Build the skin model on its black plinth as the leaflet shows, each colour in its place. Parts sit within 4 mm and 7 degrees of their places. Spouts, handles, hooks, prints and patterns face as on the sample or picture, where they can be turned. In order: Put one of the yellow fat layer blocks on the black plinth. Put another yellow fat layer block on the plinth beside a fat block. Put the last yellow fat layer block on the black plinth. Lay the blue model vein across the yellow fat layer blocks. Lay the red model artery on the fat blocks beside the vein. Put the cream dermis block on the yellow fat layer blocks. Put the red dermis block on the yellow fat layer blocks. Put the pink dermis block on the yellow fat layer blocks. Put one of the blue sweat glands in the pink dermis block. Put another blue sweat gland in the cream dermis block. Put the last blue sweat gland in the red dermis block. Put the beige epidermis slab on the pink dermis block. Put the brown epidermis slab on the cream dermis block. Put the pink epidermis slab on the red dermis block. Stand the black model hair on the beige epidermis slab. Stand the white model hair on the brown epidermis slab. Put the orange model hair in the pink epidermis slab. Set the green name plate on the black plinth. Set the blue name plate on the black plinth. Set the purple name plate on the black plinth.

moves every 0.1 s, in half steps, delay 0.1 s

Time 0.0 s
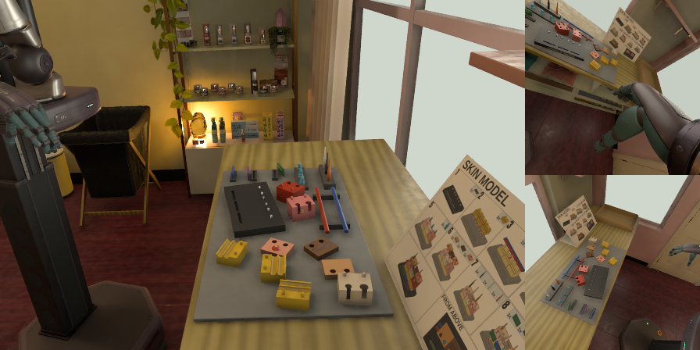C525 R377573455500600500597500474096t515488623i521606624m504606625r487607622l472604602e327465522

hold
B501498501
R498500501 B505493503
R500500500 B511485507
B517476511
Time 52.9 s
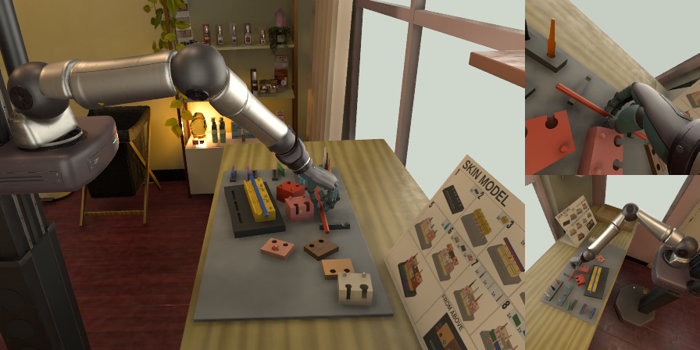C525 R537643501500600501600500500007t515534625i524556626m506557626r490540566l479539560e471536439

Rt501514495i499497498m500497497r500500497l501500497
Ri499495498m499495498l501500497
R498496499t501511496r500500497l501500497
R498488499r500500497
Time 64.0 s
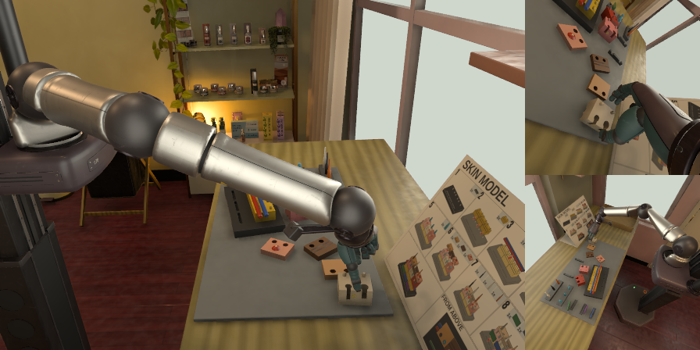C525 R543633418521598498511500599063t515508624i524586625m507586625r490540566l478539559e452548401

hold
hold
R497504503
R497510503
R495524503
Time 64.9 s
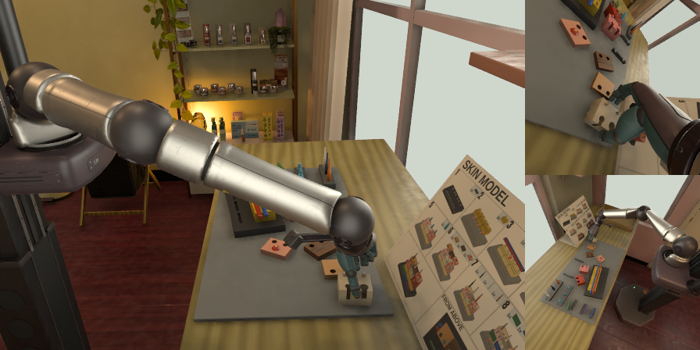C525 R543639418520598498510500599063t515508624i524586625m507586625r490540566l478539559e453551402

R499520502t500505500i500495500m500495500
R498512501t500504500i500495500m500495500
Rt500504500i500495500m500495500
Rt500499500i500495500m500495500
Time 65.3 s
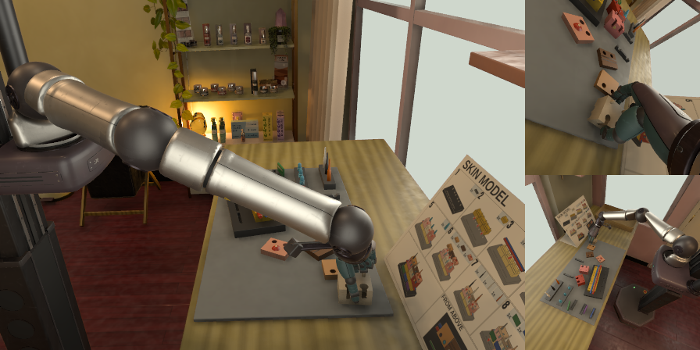C525 R543643418520598498510500599052t515513624i524579625m507579626r490540566l478539559e454554403

Rt500506500i499498500m500498500
Rt501519497i499493499m499493498r500500498l501500498
R498498501t503531494i499489498m499489497r500500497
R499494502t503531493i499487498m499487496l501500497
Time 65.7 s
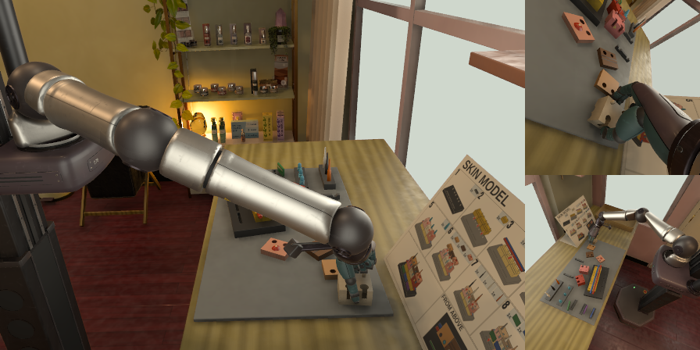C525 R543643418521598498510500599048t515514624i524578625m506578625r490540564l479539558e454554404

R497486503t503532492i499484497m500484495r500500497
R494474510500504500500i499483497r500500497l500500498
R488460518500508500500l500500498
R477444539500516500500r500500497l500500498
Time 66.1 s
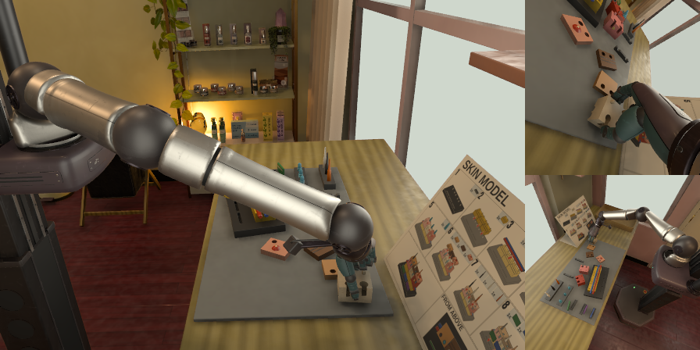C525 R542640419520598498512500599047t515515624i524577625m507578625r490540561l479540555e453551402

R466430561499524498500
R450422587500532500500r500501497l500501498
R439424605500540500500
R431438617502546499500
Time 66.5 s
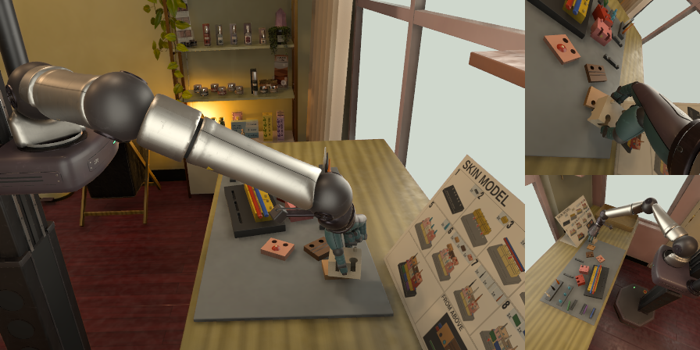C525 R537629430520598494527501596047t515515624i524577625m507578625r491541558l479540553e446533396

R429456624502548499500r499501498l500501498
R428474626502548499500
R428486626500548500500
R427494624500548500500r500502499
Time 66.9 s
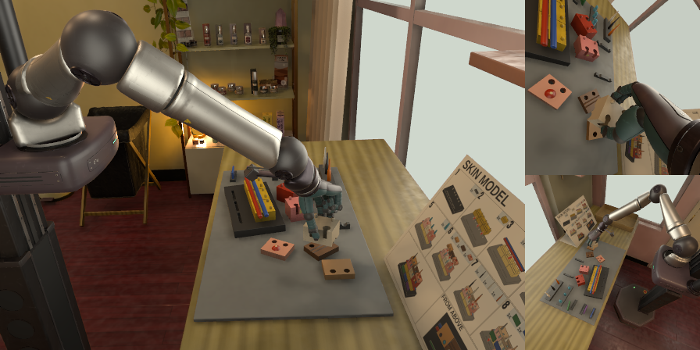C525 R527624447518598490548500588047t515515624i524577625m507578625r490542556l478541551e444519399

R429496624500548500500
R430498622500550500500
R432496621500550500500
R432496619500550500500
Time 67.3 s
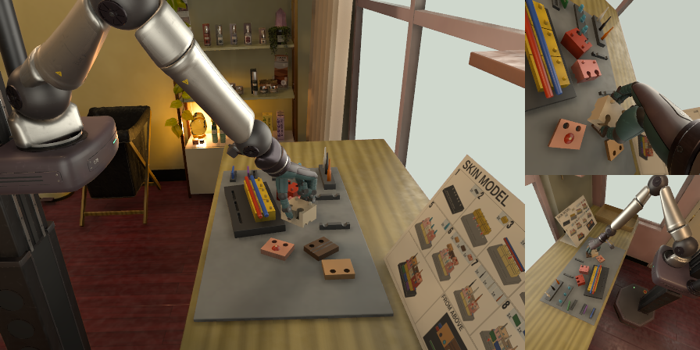C525 R515624469514598485572500570047t515515624i524577625m507578625r490543556l478541551e451499425

R432496619499550498500e519446689
R432496619499548498500e508460688
R431496617498548499500e495470685
R433496615498548499500e484480678
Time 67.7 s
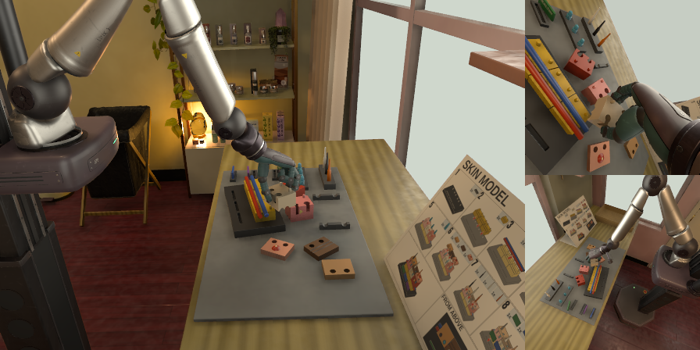C525 R505623488510598483588500548047t515515624i524577625m507578625r490543556l478541551e454491454

R434498612498546501500
R443498598498540501500
R451500581500534500500
R465508555500524500500
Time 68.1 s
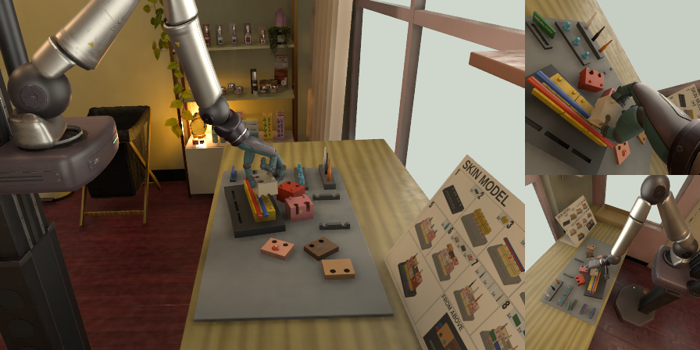C525 R496623503506598480596500529047t515515624i524577625m507578625r490543556l478541551e451490472

R478516533500516500500
R488518516
R493516506
R496510501
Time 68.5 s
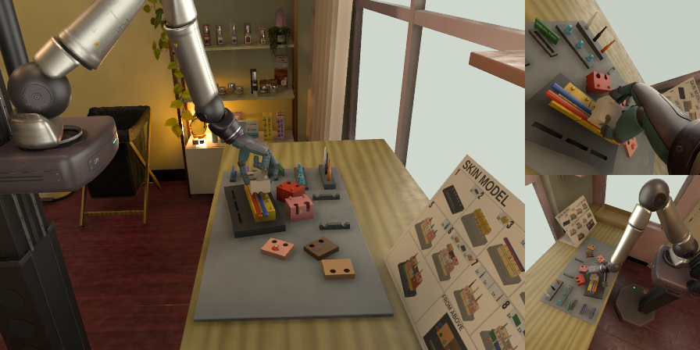C525 R493626509504598480598500520047t515515624i524577625m507578625r490543556l478541551e450492482

hold
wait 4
R499500496
R498500494
hold
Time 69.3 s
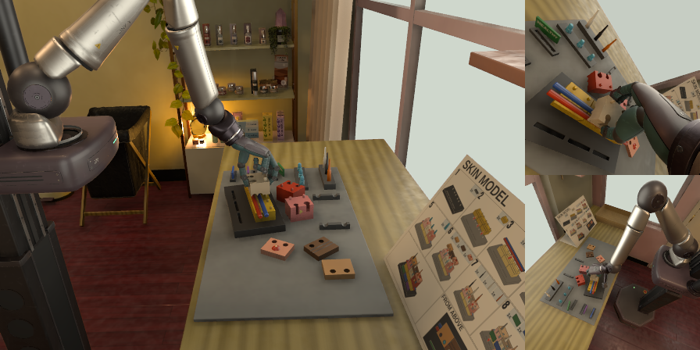C525 R493627509504598480598500520047t515515624i524577625m507578625r490543556l478541551e451493482

hold
hold
hold
R498498499501500502500
R498500499
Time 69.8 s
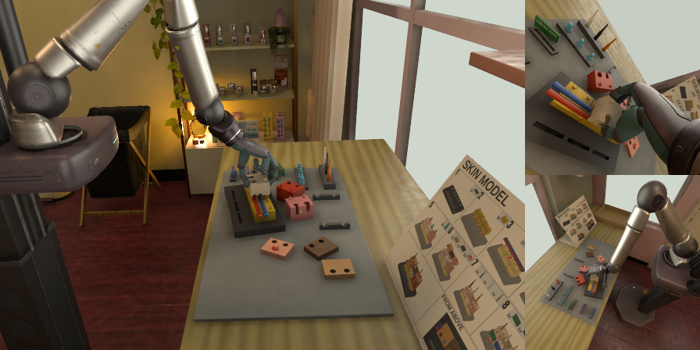C525 R493627509504598480598500520047t515515624i524577625m507578625r490543556l478541551e451493482

R499502498501502504500
R499506498
R499510498
R498512499
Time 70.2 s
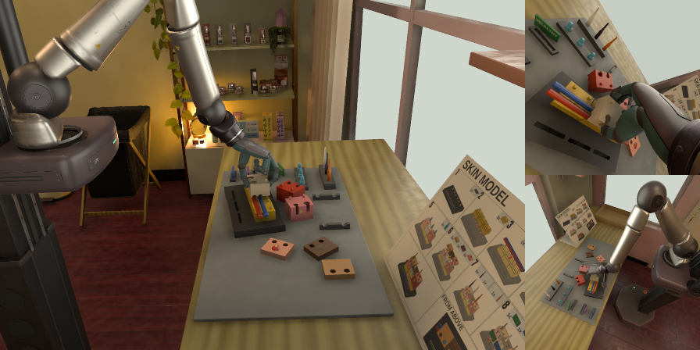C525 R493628509502598480598502519047t515515624i524577625m507578625r490543556l478541551e451494482

R498512499
R498512499
R497512497
R497512497
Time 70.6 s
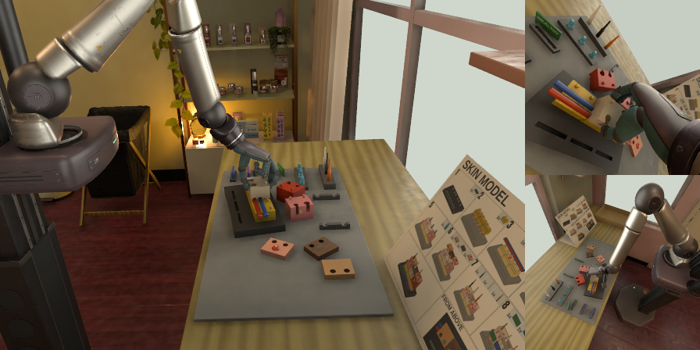C525 R493630509502598480598502519047t515515624i524577625m507578625r490543556l478541551e453496483

R499510496
hold
R497508497
hold
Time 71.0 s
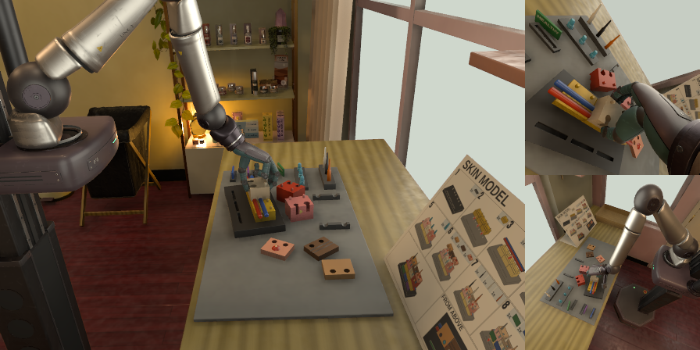C525 R493631509503598480598501519048t515514624i524577625m507577625r490543556l478541551e453496483

hold
R497504497t502524495i498488498m499489498
R497502497t501508499i499496499m500496499
Rt500499500i500501500m500501500
R497498497t500497500i501503500m500503500
R497490497t500496500i501505500m500505500
R497480497t500493500i500509500m500509500r500498504l500500503
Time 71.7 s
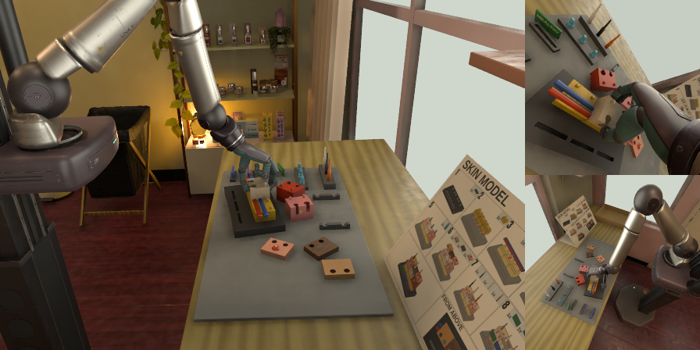C525 R493631509502598480598502519054t515511624i524580625m507580625r490543556l478541551e453496483

R500462500500498500500t500496500i499506500m500506500l500499503
R505448503500494500500t500499500r500498507l501498506
R517444508504486501500r500500504l500499503
R528450513509476502500r500500502l500500503
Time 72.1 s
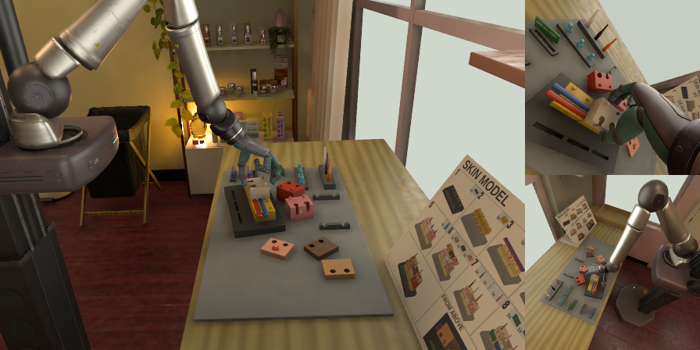C525 R493625509502598480598502521064t515507624i524586625m507586625r490541561l479540556e450492482

R542464520511466503500r500500502l500500502
R552478524513458503500
R559488528516454504500r500500502
R559496528516454504500r500500502l501500501
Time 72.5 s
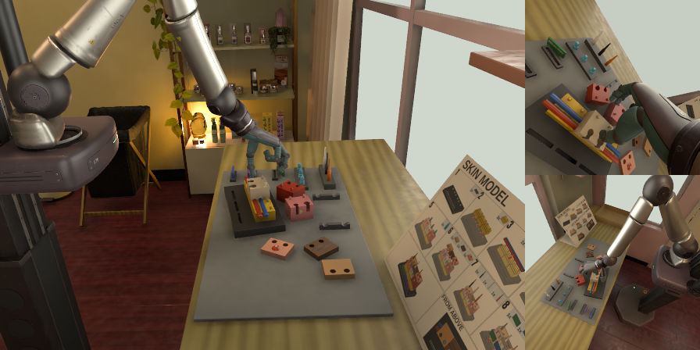C525 R500620513504599486592502538063t515508624i523586625m507586625r490541564l478540558e449489477

R561504527516454506500
R559514528514454507500r500499501
R556528525512456507500r500499501l500499501
R551542520512462507500
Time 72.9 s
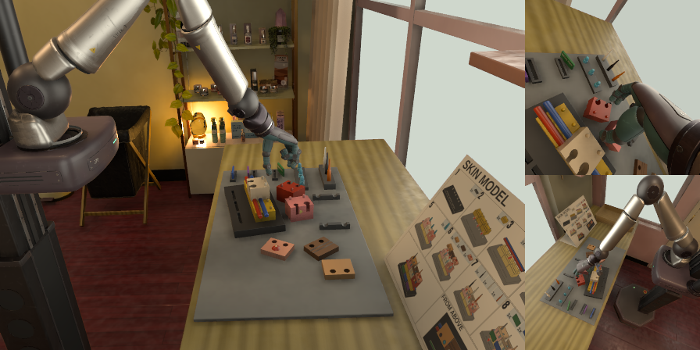C525 R510621518503600495580501560063t515508624i523586625m507586625r490540566l479540559e455494467

R537548513510472506500
R523548508507482502500
R511538503
R502526501502496499500
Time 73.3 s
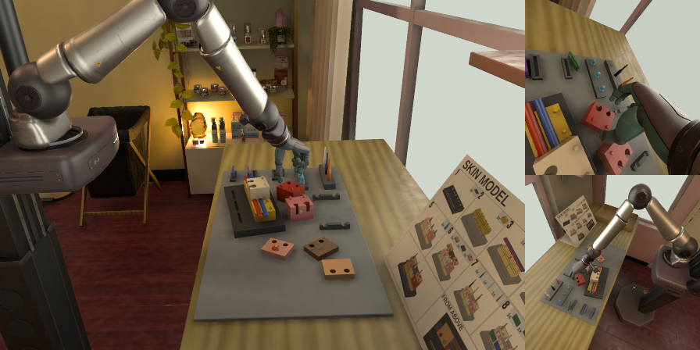C525 R516629521500600499569500572063t515508624i523586625m507586625r490540566l479539560e464507460

R500514500
hold
hold
hold
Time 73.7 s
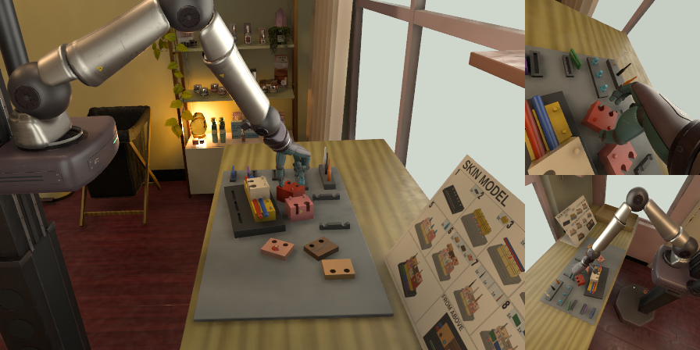C525 R516631521500600500569500573063t515508624i523586625m507586625r490540566l479539560e465509459

hold
R498504499
R498512499
R498524499
R498534501
R498540499
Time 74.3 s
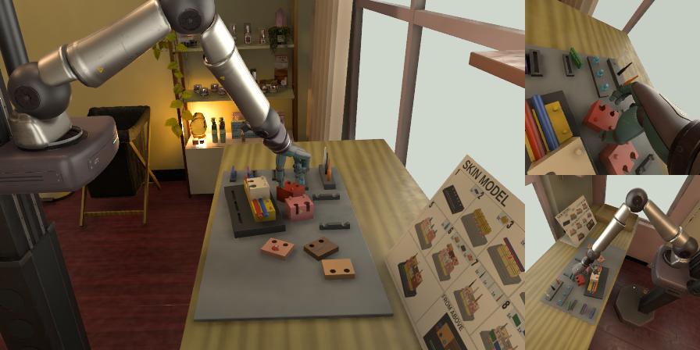C525 R516634522500600500569500573063t515508624i523586625m507586625r490540566l479539560e466512458

R498538499t500506500i500494500m500495500
R498530499
R498520499m500495500
R498512499t500504500i500495500m500495500
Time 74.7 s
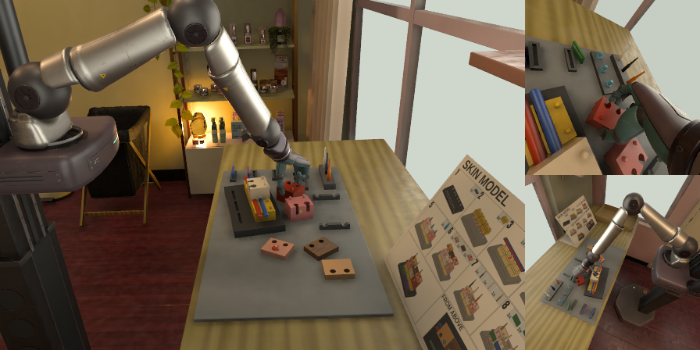C525 R516639522500600500569500573055t515512624i523581625m507582625r490540566l479539560e468516458

Rt500504500i500495500m500495500
Rt500499500i500500501m500495500
Rt501510499i500497500r500500499l500501499
Rt502523496i499491498m499492498r500500497l501500497
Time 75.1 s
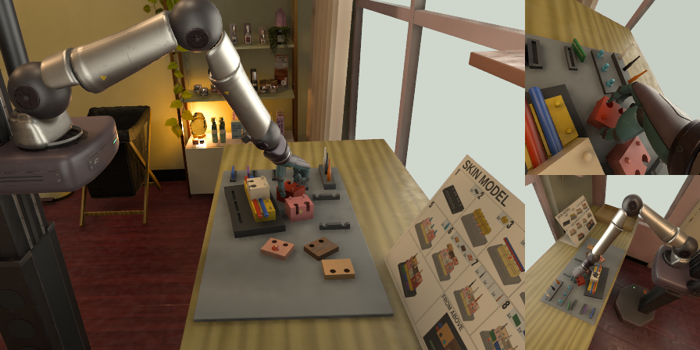C525 R516640522500600500569500573051t515512624i524579626m507578625r490540566l479539560e468518457

Rt502532493i499486497m499488497
R498494499r500500497l501501497
R497486497500498500500t502531492i499484497m500485496r500500497l501500497
R498470492500490500500t502531493r500500497
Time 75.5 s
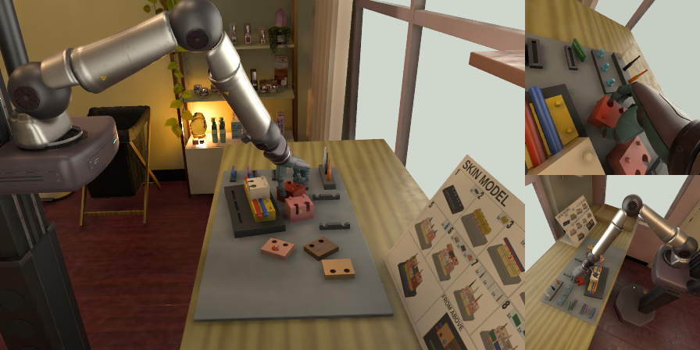C525 R516640522500600500569500573048t515515624i524578625m506578625r490540563l479539556e468517457

R497454488500482500500r500500497l500500498
R497436482500470500500
R494422477500460500500r500501497l500501498
R495408472500452500500e473446461
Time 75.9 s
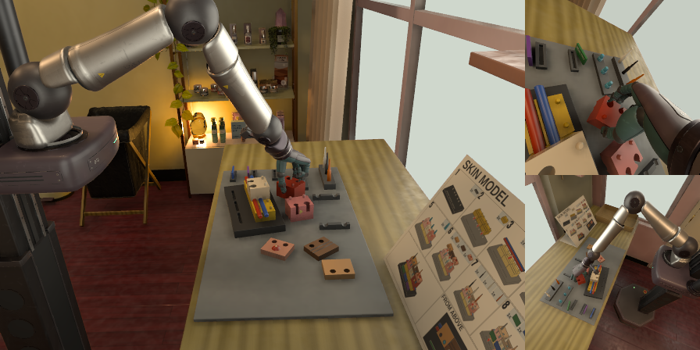C525 R516634520500600500561500580048t515515624i524578625m507578625r491540560l479540554e466511454

R492402471500448500500e470446462
R492406471501446502500r499501498l500501499e472454466
R490420471501446502500e477468469
R490440471501446502500e488486470
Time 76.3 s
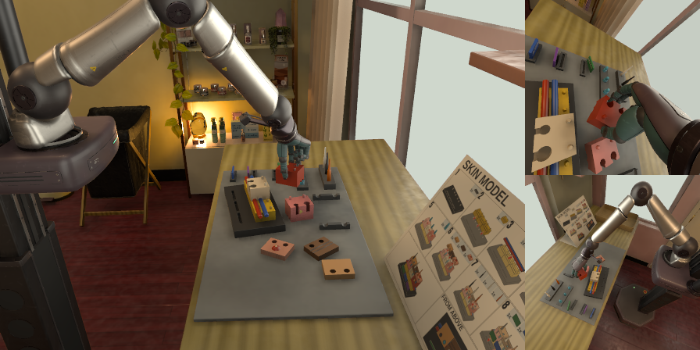C525 R515621517500600500540500592048t515515624i524578625m507578625r490541557l479540552e462505449

R490462471500446500500t503531492r500502499l500501499e497502474
R489480472500446500500e505516478
R489490472502446499500e509524481
R487496472501446502500
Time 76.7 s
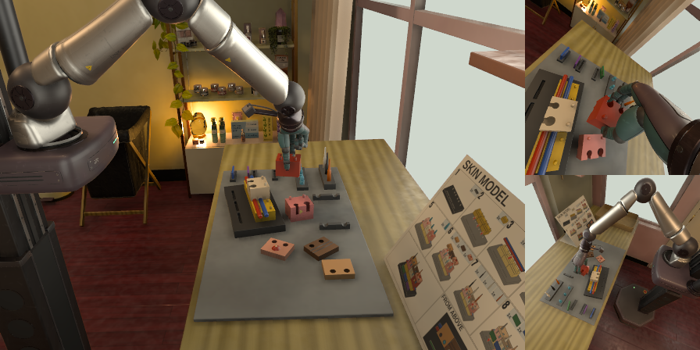C525 R514613512500600500508500600048t515515624i524578625m507578625r490543556l478542551e461505444

R487496472501448502500
R487498472500448500500
R487498472500446500500
R485498473500446500500
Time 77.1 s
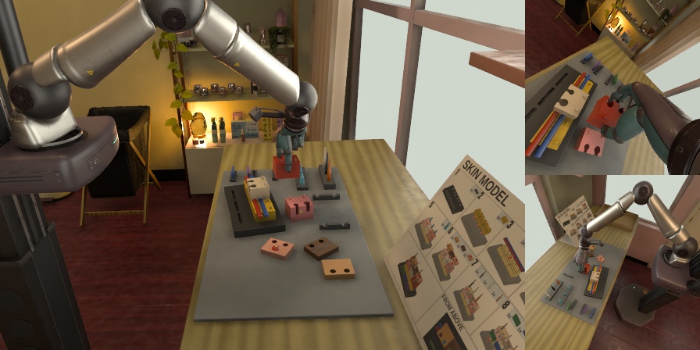C525 R512613508500600500482500598047t515516624i524578625m507578625r490543556l478542551e463507443

R483498474500446500500
R483498475500446500500
R483498475500448500500
R481498476500448500500
